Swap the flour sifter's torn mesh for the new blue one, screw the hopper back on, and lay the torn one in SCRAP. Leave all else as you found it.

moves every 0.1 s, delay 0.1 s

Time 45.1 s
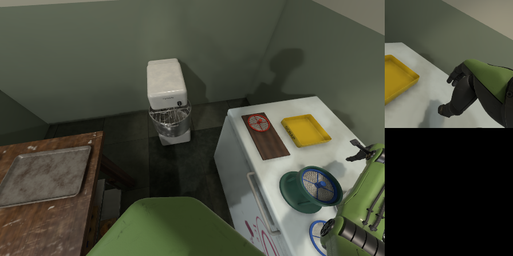C555 R676642312517596521590476537057t515511624i521583625m504583625r488584621e593606241

B499500499
B493500489
B483500471
R500499497 B472501451
R499497494 B466502438
B467502440
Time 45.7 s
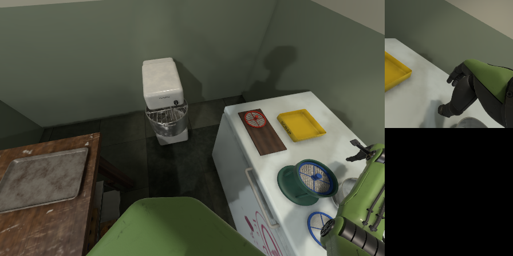C556 R676642311517596520590477537057t515511624i521583625m504583625r488584621e593606239

B475502454
R499501505500500500500 B487501473
R501503507
R502503507
hold
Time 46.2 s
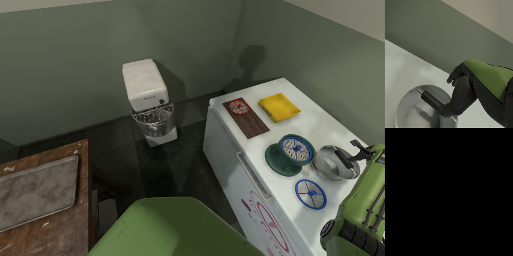C555 R676641312517596522590476537057t515511624i521583625m504583625r488584621e594607241

hold
hold
hold
hold
hold
